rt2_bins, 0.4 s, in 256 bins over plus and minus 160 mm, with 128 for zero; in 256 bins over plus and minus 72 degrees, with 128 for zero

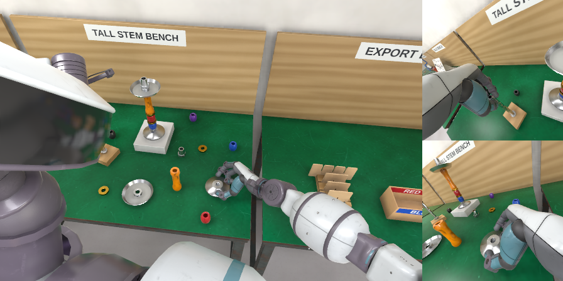R 606 -20 21, -28 72 -64, 93 36 0, 38, tips 23 18 143, 22 99 144, 9 54 93. L 563 445 237, 1 0 -100, -49 -87 0, 2, tips 22 -45 152, 34 -70 155, 8 -66 153. Base. Camera 56 -215 865, 64 26 -73, 39 -92 1

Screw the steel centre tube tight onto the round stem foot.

0 128 128 128 128 128 128 174 128 128 128 128 127 128 128 128 128 130 108 143 128 128 130 254 128 127 128 128 129 127 128 128 128 128 128 128
